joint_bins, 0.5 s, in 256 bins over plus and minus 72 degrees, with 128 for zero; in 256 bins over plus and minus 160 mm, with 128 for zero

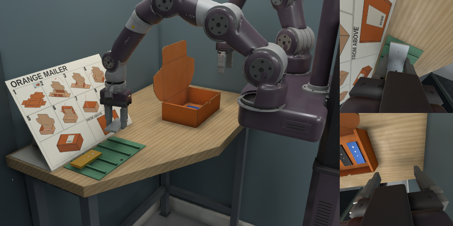R joints 29 22 16 109 0 33 -30, 378 -362 162, 0 0 -100, 2 -100 0, 94. L joints 6 49 10 82 -1 37 -82, 533 240 82, 2 1 -100, -97 -23 -2, 43. Torso joints 780. Base. Camera -168 1107 582, 45 -80 -39, -87 -50 1

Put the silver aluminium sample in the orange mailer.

128 128 128 128 128 128 128 255 104 109 136 150 127 118 188 91 128 128 128 128
